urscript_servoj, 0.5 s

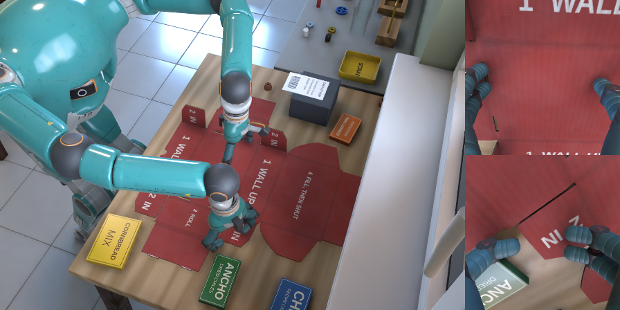R joints 125 43 -88 41 107 -85 -45, 708 -162 9, 4 9 -99, 33 94 10, 44, tips 0 -31 129, 12 29 131, -12 30 131. L joints 133 43 -93 76 -74 82 -20, 592 42 17, 2 0 -100, 19 -98 0, 117, tips 0 67 145, 12 -67 146, -12 -68 146. Torso joints 301. Base. Camera 1011 -631 1000, -34 53 -78, 84 54 0
servoj([2.1897, 0.7419, -1.5336, 0.7222, 1.8617, -1.4777, -0.7897]) # right
rq_move(167) # right
set_thumb([0.000, -0.031, 0.129]) # right
set_index([0.012, 0.029, 0.131]) # right
set_middle([-0.012, 0.030, 0.131]) # right
servoj([2.3255, 0.7525, -1.6157, 1.3231, -1.2871, 1.4346, -0.3504]) # left
rq_move(18) # left
set_thumb([0.000, 0.067, 0.145]) # left
set_index([0.012, -0.067, 0.146]) # left
set_middle([-0.012, -0.068, 0.146]) # left
set_torso([0.301])
set_base([0.000, 0.000, 0.0000])

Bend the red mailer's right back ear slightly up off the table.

servoj([2.1780, 0.7180, -1.5308, 0.6767, 1.8584, -1.4751, -0.8136]) # right
set_thumb([0.000, -0.031, 0.130]) # right
set_index([0.012, 0.030, 0.131]) # right
servoj([2.2987, 0.7549, -1.6229, 1.3290, -1.2934, 1.4065, -0.3537]) # left
rq_move(48) # left
set_thumb([0.000, 0.067, 0.146]) # left
set_index([0.012, -0.064, 0.148]) # left
set_middle([-0.012, -0.061, 0.148]) # left
